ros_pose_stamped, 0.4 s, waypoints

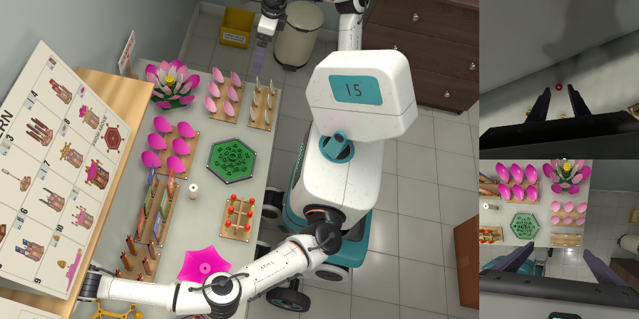R 350 -267 331, 0 0 -100, 0 -100 0, 128. L 663 505 62, 42 -8 -90, -17 -99 1, 44. Base. Camera 286 651 1265, 3 -49 -87, -96 -27 12
right_pose: {position: {x: 0.3502, y: -0.2673, z: 0.3305}, orientation: {x: -1.000, y: 0.001, z: 0.000, w: 0.000}}
right_gripper: {position: 0.1280}
left_pose: {position: {x: 0.6633, y: 0.5048, z: 0.0616}, orientation: {x: 0.972, y: -0.080, z: 0.218, w: 0.023}}
left_gripper: {position: 0.0441}
base: {forward: 0.0000, left: 0.0000, turn_left: 0.000}

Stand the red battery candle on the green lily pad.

right_pose: {position: {x: 0.3500, y: -0.2672, z: 0.3306}, orientation: {x: -1.000, y: 0.001, z: 0.000, w: 0.001}}
left_pose: {position: {x: 0.6755, y: 0.5027, z: 0.0370}, orientation: {x: 0.973, y: -0.083, z: 0.215, w: 0.017}}
base: {forward: -0.0001, left: 0.0000, turn_left: 0.000}
